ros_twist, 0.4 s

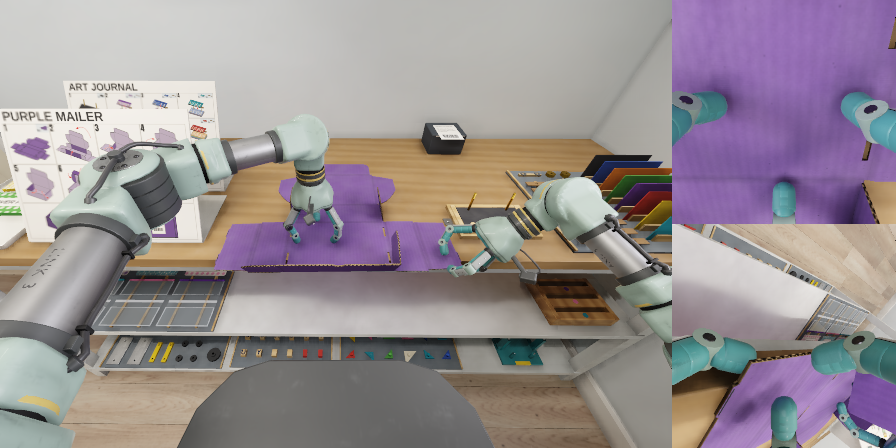R 481 -251 5, -1 67 -74, -1 74 67, 39, tips 0 -28 133, 24 14 132, -24 14 132. L 578 48 17, 0 -1 -100, -50 86 -1, 84, tips 0 50 147, 44 -25 147, -43 -25 147. Base. Head 0 43. Camera 105 -2 474, 74 0 -68, 0 -100 0

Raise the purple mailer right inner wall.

right_twist: {linear: {x: 0.008, y: 0.017, z: 0.095}, angular: {x: 0.00, y: 0.00, z: 0.00}}
right_gripper: {position: 0.029}
right_thumb: {thumb_x: 0.000, thumb_y: 0.003, thumb_z: -0.002}
right_index: {index_x: -0.014, index_y: -0.007, index_z: 0.000}
right_middle: {middle_x: 0.014, middle_y: -0.007, middle_z: 0.000}
left_twist: {linear: {x: 0.000, y: 0.000, z: 0.000}, angular: {x: 0.00, y: 0.00, z: 0.00}}
left_gripper: {position: 0.088}
left_thumb: {thumb_x: 0.000, thumb_y: 0.000, thumb_z: 0.000}
left_index: {index_x: 0.000, index_y: 0.000, index_z: 0.000}
left_middle: {middle_x: 0.000, middle_y: 0.000, middle_z: 0.000}
cmd_vel: {linear: {x: 0.000, y: 0.000}, angular: {z: 0.000}}
head: {pan: 0.00, tilt: 0.00}
